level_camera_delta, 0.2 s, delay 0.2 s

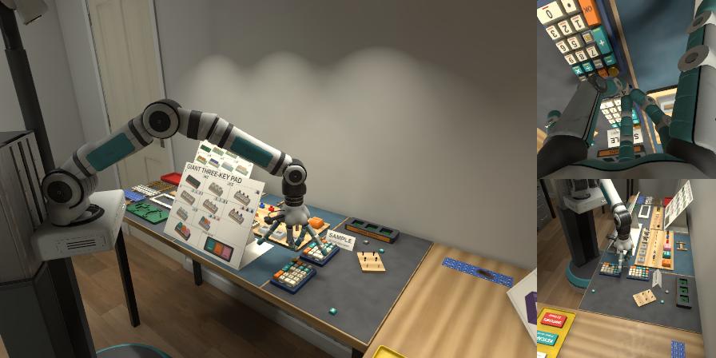R 71 568 934, 0 100 0, 33 0 94, 12, tips 0 -14 147, 106 -35 135, 8 11 146, -8 12 147, -109 -36 133. Base. Camera 644, -1 34 94, 100 2 0

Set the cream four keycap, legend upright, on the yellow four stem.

R481522426499500500498t500501500i504499496m500500500r501498499l500500500
